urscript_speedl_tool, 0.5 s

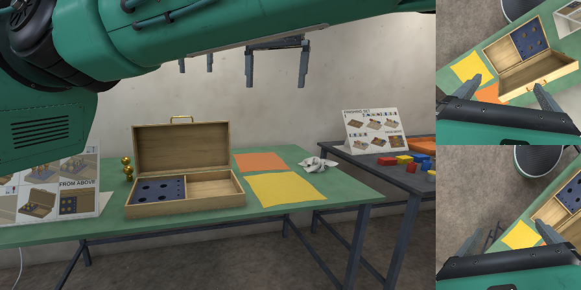R 130 17 527, 0 100 0, -87 0 50, 110. L -81 -25 836, 0 100 0, -87 0 50, 110. Base. Camera 494, -1 30 95, 100 2 0

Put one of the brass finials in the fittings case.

speedl(in_tool([-0.001, -0.001, 0.001, 0.00, 0.00, 0.00]), a=5) # right
rq_move(0) # right
speedl(in_tool([0.008, 0.035, 0.010, -0.01, -0.01, 0.07]), a=5) # left
rq_move(86) # left
set_base([0.000, 0.000, 0.002])
